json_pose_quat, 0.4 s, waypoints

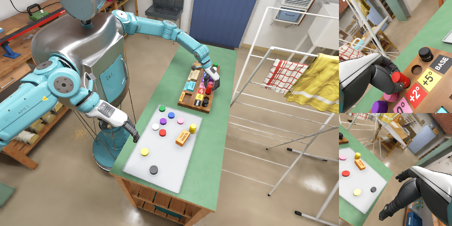R 368 -330 308, 0 0 -100, 100 0 0, 96, tips 15 -12 123, 21 106 124, 4 106 125. L 619 271 74, 0 -2 -100, -98 19 0, 28, tips 15 -25 124, 24 -68 126, 6 -67 125. Base. Camera 602 -576 797, -17 60 -78, 95 32 4
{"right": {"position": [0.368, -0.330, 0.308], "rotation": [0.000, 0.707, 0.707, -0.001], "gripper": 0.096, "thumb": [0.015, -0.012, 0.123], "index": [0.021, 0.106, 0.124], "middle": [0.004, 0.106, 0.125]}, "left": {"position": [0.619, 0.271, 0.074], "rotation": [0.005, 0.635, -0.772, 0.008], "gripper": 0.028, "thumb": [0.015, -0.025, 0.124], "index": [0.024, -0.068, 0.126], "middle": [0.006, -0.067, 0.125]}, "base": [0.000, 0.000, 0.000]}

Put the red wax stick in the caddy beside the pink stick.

{"right": {"position": [0.369, -0.330, 0.308]}, "left": {"position": [0.619, 0.271, 0.065], "rotation": [0.006, 0.635, -0.772, 0.008], "gripper": 0.013, "thumb": [0.018, -0.049, 0.116], "index": [0.022, -0.054, 0.122], "middle": [0.006, -0.056, 0.121]}}
